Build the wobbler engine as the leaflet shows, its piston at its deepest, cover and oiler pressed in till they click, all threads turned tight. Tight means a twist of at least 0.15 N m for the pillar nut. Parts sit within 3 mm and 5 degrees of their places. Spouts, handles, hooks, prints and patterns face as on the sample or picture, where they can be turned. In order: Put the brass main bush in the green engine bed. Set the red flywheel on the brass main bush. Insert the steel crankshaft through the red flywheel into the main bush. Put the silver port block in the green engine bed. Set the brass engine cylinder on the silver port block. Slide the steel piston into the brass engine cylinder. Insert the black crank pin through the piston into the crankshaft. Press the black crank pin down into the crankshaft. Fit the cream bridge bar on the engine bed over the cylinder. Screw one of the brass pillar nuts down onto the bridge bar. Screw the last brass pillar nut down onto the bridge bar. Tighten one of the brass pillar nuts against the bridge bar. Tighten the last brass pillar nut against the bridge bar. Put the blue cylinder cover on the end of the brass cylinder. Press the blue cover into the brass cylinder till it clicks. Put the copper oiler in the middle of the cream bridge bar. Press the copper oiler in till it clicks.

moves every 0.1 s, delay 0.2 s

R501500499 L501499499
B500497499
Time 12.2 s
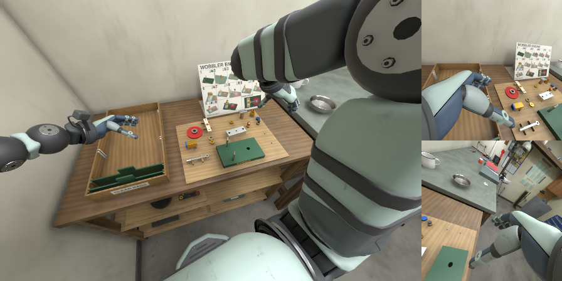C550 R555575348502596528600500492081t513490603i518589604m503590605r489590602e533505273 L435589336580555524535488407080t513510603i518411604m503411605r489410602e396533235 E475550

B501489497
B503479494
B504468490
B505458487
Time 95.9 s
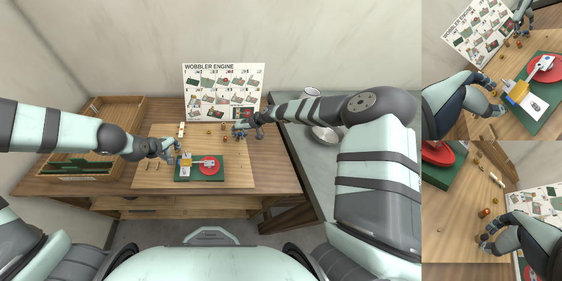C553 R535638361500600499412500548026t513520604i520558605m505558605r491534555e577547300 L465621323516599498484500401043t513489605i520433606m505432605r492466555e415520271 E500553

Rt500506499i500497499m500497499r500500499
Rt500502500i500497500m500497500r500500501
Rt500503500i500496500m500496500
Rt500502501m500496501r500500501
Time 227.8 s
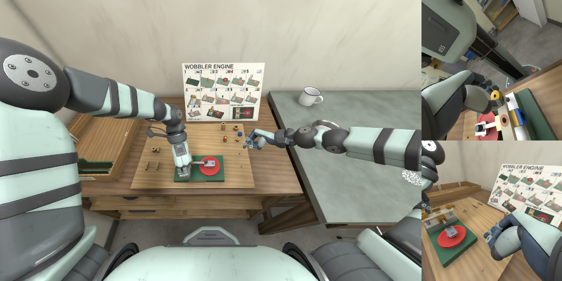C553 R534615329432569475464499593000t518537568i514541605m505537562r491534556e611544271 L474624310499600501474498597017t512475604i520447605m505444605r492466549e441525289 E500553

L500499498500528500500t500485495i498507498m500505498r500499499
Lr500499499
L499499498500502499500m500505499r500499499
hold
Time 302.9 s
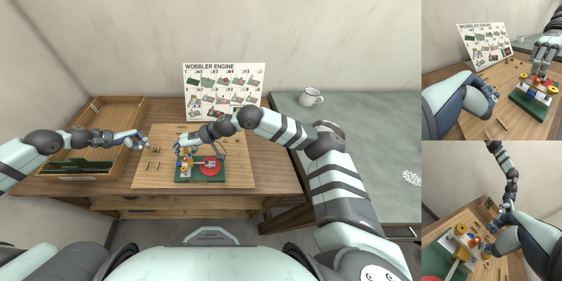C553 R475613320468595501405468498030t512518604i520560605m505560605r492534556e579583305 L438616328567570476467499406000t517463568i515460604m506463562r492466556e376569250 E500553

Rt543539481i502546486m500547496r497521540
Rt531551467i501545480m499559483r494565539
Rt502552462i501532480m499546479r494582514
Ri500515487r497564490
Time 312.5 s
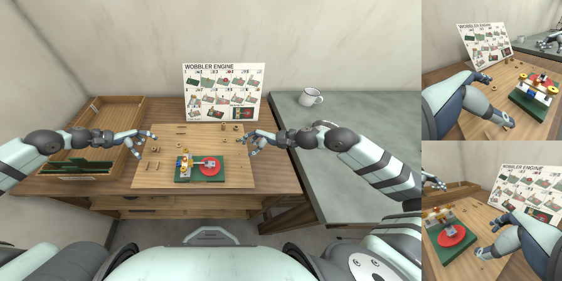C553 R535615328433570476464498593065t513501605i517583606m504573605r491534556e622585265 L438616328567570476467499406080t513511603i520411604m506410605r492466556e375569250 E500553

hold
hold
hold
hold
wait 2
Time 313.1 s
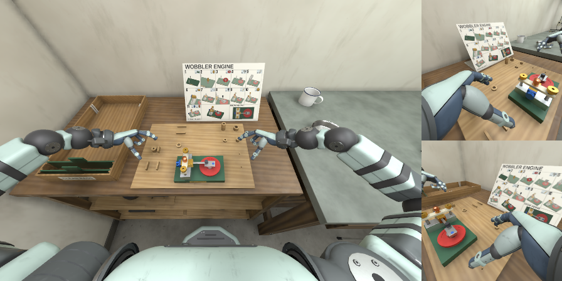C553 R535615328433570476464498593081t513490603i520589604m505590606r491534556e622585265 L438616328567570476467499406080t513511603i520411604m506410605r492466556e375569250 E500553

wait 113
L505503497500499497500t500492501i500506501m500503500
L510508495499497494500t500488501i500510501m500507500
L514513493498494490500t500487501i500512501m500510500
L517516492498492486500t500493500i500505500m500511500
L517517491498491484500t500495500i500505500m500506500
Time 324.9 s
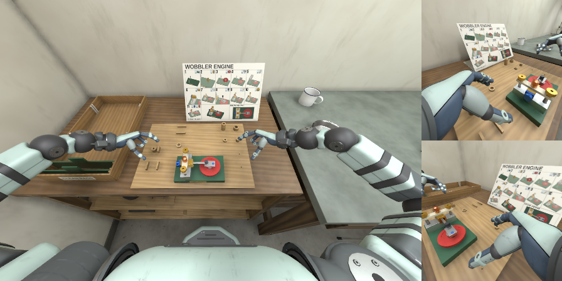C553 R535615328433570476464498593081t513490603i520589604m505590606r491534556e622585265 L441618327572565477470500405072t513502604i520419605m505415605r492466556e375571249 E500553

L516517492498491483500i500504500m500505500
L516516492498491484500t500495500i500502500m500501500r500500499
L516515492497491484500t500487500i500505500m500506500r500500498
L516513493498491484500t499500500i500501500m500502500r500501500
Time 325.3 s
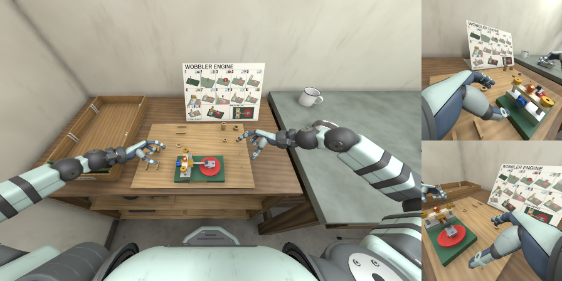C553 R535615329433570476464498593081t513490603i520589604m505590606r491534556e622585265 L449625325588546486482503402058t513495604i520426605m505424605r492466556e375576247 E500553

L516513494498491483500t500504500
L518511494498492484500
L518509495498493486500t500503500i500499500
L517505497499495491500
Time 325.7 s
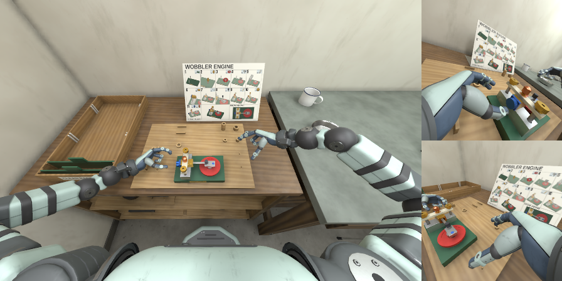C553 R535615329433570476464498593081t513490603i520589604m505590606r491534556e622585265 L456631322597523496496501400053t513493604i520427605m505426605r492467556e376578253 E500553

L515501499
L513499499
L509500499
hold
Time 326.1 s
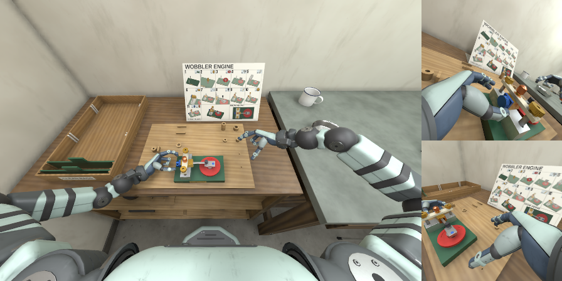C553 R535615328433570476464498593081t513490603i520589604m505590606r491534556e622585265 L463633321599513502502500400055t513495604i520427605m505426605r492467556e379583262 E500553

L501499499
hold
L500499499
hold
L500499500
L500499502
L500499502
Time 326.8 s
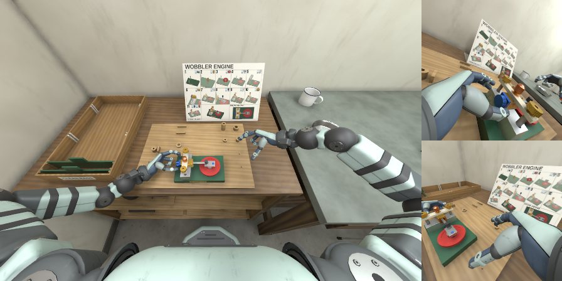C553 R535615328433570476464498593081t513490603i520589604m505590606r491534556e622585265 L465633321599513502502500400056t513495604i520427605m505426605r492467556e380583264 E500553

L500499502
L500499502
hold
L500500501
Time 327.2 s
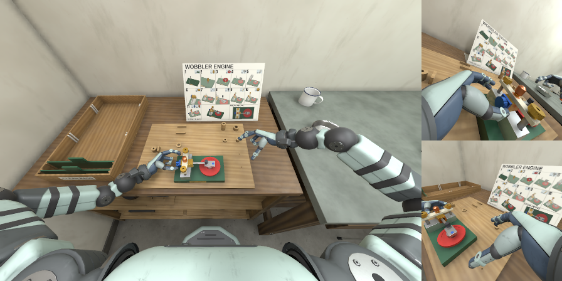C553 R535615328433570476464498593081t513490603i520589604m505590606r491534556e622585265 L465633323599513501501500400056t513495604i520427605m505426605r492467556e380583264 E500553

L500500500
hold
hold
L498499496
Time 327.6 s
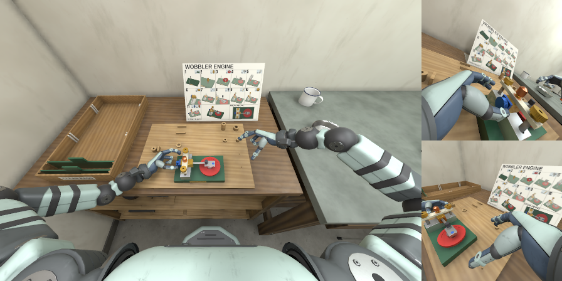C553 R535615329433570476464498593081t513490603i520589604m505590606r491534556e622585265 L465633323599513502502500400056t513495604i520427605m505426605r492467556e380583265 E500553

L494499494t500501500i500498500m500498500
L486498495500501501500t500502500
L480496498501502503500
L479493501502504508500
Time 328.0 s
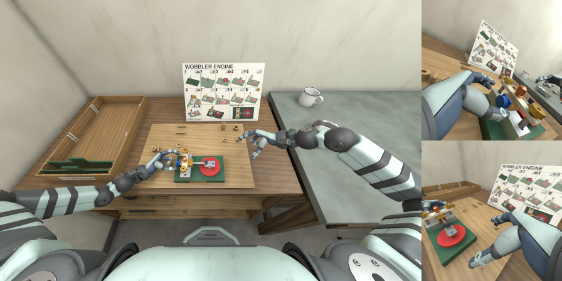C553 R535615328433570476464498593081t513490603i520589604m505590606r491534556e622585265 L463633322599513501501500400057t513496604i520426605m505425605r492467556e379583263 E500553

L481490503502507513500
L483486504502508516500
L484485504503509516500
L485485504503509516500
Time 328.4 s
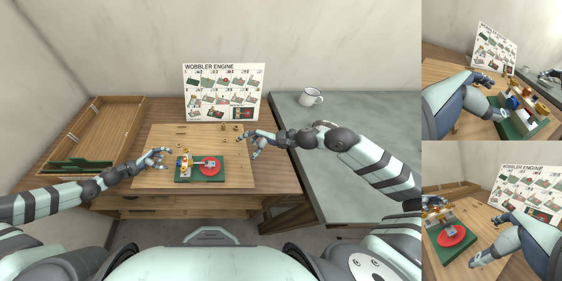C553 R535615329433570476464498593081t513490603i520589604m505590606r491534556e622585265 L454630323596527495494502400059t512497604i520425605m505424605r492467556e376578254 E500553

L485485505502508516500
L485484506502508516500
L485484505502509516500
L485483505502509516500
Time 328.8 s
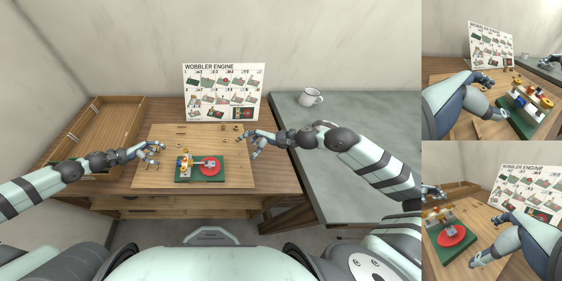C553 R535615329433570476464498593081t513490603i520589604m505590606r491534556e622585265 L447624325586549485481503402059t512497604i520425605m505424605r492467556e375575247 E500553

L484482505502508515500
L487485504502506511500
L491490502501504507500
hold
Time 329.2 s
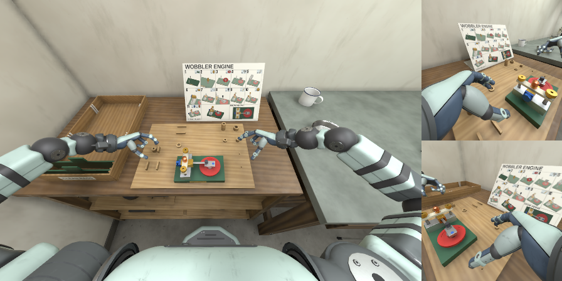C553 R535615329433570476464498593081t513490603i520589604m505590606r491534556e622585265 L440617328571567477469500405059t512497604i520425605m505424605r492467556e375570249 E500553

L499498499
hold
hold
L500500499
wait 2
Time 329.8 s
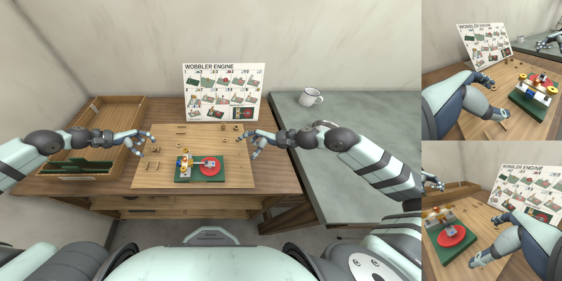C553 R535615328433570476464498593081t513490603i520589604m505590606r491534556e622585265 L438616328567570476467499406059t512497604i520425605m505424605r492467556e375568250 E500553

hold
hold
hold
hold
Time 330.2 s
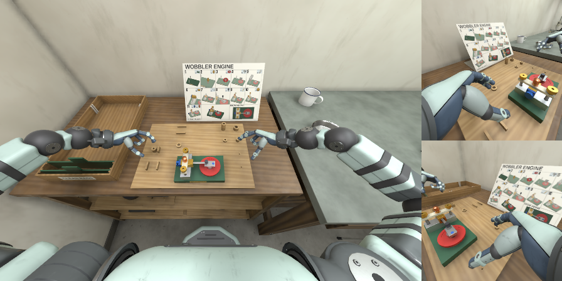C553 R535615328433570476464498593081t513490603i520589604m505590606r491534556e622585265 L438616328567570476467499406059t512497604i520425605m505424605r492467556e376568250 E500553

hold
hold
hold
hold
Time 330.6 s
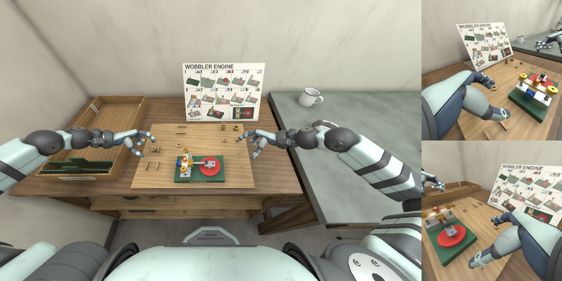C553 R535615328433570476464498593081t513490603i520589604m505590606r491534556e622585265 L438616328567570476467499406059t512497604i520425605m505424605r492467556e376568250 E500553

done
